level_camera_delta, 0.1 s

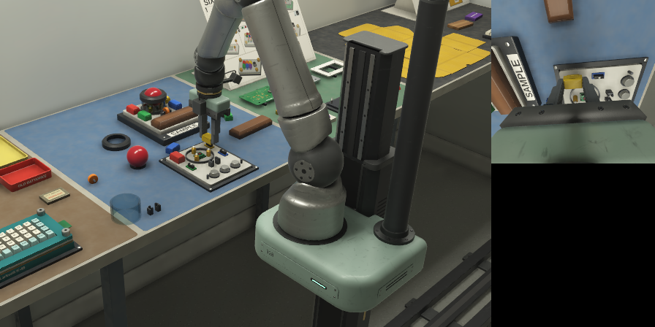R -72 838 1587, 0 100 0, 70 0 -71, 35. Base. Camera 883, 2 50 87, 100 -3 0

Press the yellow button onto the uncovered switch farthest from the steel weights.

R500507500500500500490 B500500500
